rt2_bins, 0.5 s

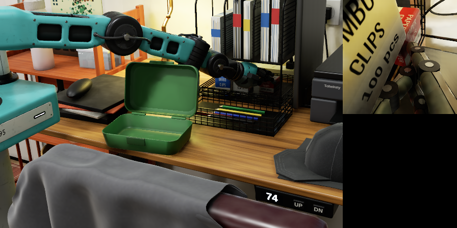R 452 746 783, 41 79 -45, 14 43 89, 0, tips 0 21 117, 19 15 132, 0 28 132, -19 8 131. Camera 978 -633 1283, -50 78 -38, 85 52 -5

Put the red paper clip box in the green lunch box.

0 132 123 127 130 133 118 255 128 129 128 128 124 126 128 128 129 128 128 128
